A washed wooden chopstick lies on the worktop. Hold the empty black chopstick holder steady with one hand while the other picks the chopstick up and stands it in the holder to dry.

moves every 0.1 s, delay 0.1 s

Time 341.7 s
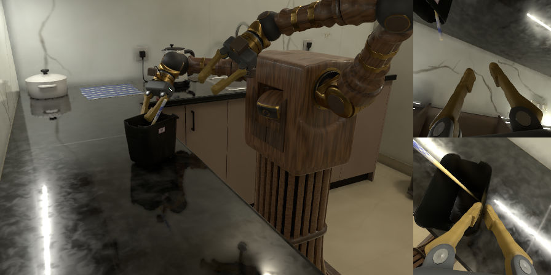C521 R455581500464571439418507556002e477554609 L504543449430560462570547445030e603501423

R523499442 L526485438502502497500e527552468
R523499442 L527485439e523548475
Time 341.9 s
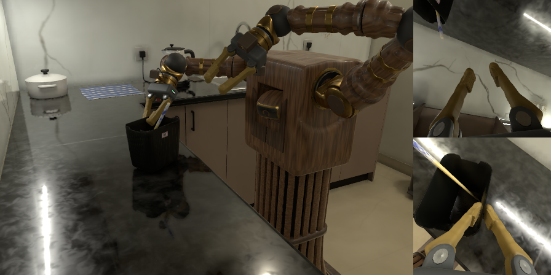C521 R459581490464571439418507556002e475553599 L508540438430562464570546445030e611510415

R523498442 L526485443e520540482
R523498442 L525485447e516531489
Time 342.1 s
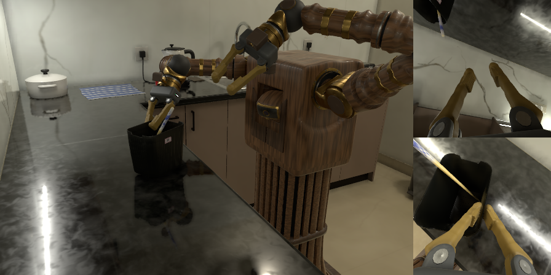C521 R462581480464571439418507557002e475552588 L512538428431563465570546445030e617519411

R522499443 L522486455e509524492
R522499443 L519488464e503518494
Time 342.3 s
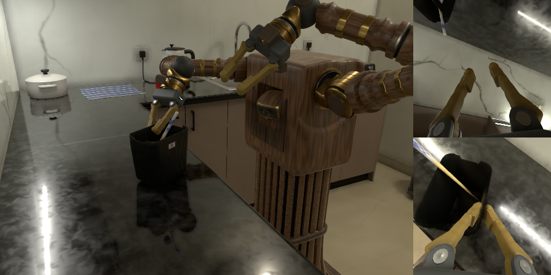C521 R466581470464571439418507557002e475551578 L516536418431564466570546445030e622526408

R522498444 L513492478e497509496
R521498446 L508496490
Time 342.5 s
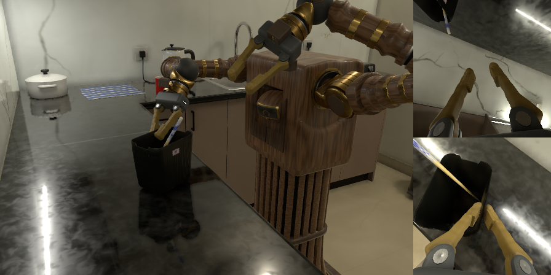C521 R469581460464571439418507557002e478551568 L520534412431563465570545444030e624531407

R520498451
R517499457
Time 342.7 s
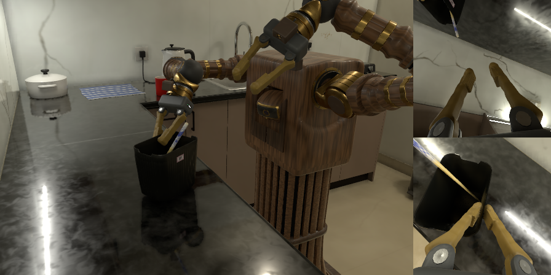C521 R472581453464571439418507557002e481550559 L521533409431564465570545445030e625533407

R515500464
R512501471
